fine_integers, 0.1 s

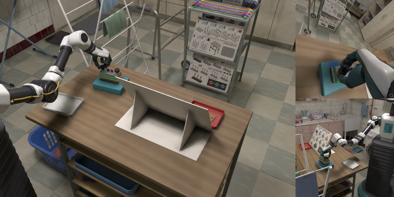R 638 -422 129, 0 1 -100, 57 -82 -1, 20, tips 13 28 124, 24 63 125, 6 63 125, -9 40 58, -21 39 53. Base. Camera -612 -786 993, 76 7 -65, 9 -100 -1
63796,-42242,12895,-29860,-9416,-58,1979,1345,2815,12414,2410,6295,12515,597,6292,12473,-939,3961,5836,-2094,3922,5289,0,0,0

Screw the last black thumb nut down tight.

63843,-42235,12978,-30981,-5047,-24,581,1445,3015,12414,2410,6195,12515,570,6101,12444,-939,3961,5936,-2049,3915,5268,7,-2,1
